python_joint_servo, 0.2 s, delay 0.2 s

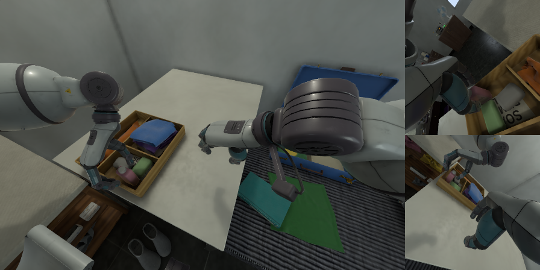R joints 110 40 -73 143 67 -67 16, 465 63 161, 22 4 -98, 12 99 7, 55, tips 22 20 153, 29 96 155, 6 96 154. L joints 123 91 -97 137 -59 101 43, 327 355 88, -1 -28 -96, 100 -1 0, 54, tips 21 -21 153, 30 -95 155, 5 -95 154. Torso joints 332. Base. Head 22 49. Camera 237 29 499, 61 25 -75, 37 -93 0
right.servo_j([1.917, 0.700, -1.277, 2.487, 1.165, -1.168, 0.279])
right.gripper.move(0.055)
right.move_thumb(0.022, 0.020, 0.153)
right.move_index(0.029, 0.096, 0.155)
right.move_middle(0.006, 0.096, 0.154)
left.servo_j([2.143, 1.588, -1.694, 2.400, -1.028, 1.756, 0.745])
left.gripper.move(0.054)
left.move_thumb(0.021, -0.021, 0.153)
left.move_index(0.030, -0.095, 0.155)
left.move_middle(0.005, -0.095, 0.154)
torso.move(0.332)
base.move(0.000, 0.000, 0.000)
head.move(0.383, 0.849)

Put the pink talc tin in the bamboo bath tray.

right.move_thumb(0.021, 0.020, 0.153)
right.move_middle(0.006, 0.095, 0.154)
left.servo_j([2.167, 1.595, -1.644, 2.403, -0.969, 1.802, 0.770])
left.move_index(0.030, -0.094, 0.155)
left.move_middle(0.005, -0.094, 0.154)
